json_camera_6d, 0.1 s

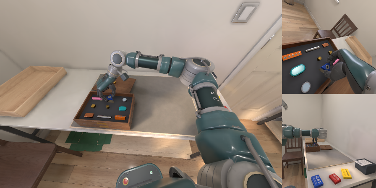R -179 14 530, 0 66 75, -90 33 -29, 23, tips 15 29 124, 23 67 125, 6 66 125, -10 42 56, -22 42 51. Base. Head -14 49. Camera 514, 0 -65 -76
{"arm": {"position": [-0.179, 0.014, 0.530], "rotation": [0.440, 0.674, -0.593, -0.898, 0.333, -0.288], "gripper": 0.023, "thumb": [0.015, 0.029, 0.124], "index": [0.023, 0.067, 0.125], "middle": [0.006, 0.066, 0.125], "ring": [-0.010, 0.042, 0.056], "little": [-0.022, 0.042, 0.051]}, "base": [0.000, 0.000, 0.000], "head": [-0.251, 0.853]}

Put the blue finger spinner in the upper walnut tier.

{"arm": {"position": [-0.185, 0.021, 0.544], "rotation": [0.430, 0.683, -0.591, -0.903, 0.326, -0.280], "gripper": 0.008, "thumb": [0.016, 0.039, 0.122], "index": [0.023, 0.062, 0.124], "middle": [0.006, 0.061, 0.124], "ring": [-0.010, 0.042, 0.056], "little": [-0.021, 0.042, 0.051]}, "base": [0.000, 0.000, 0.000], "head": [-0.249, 0.853]}
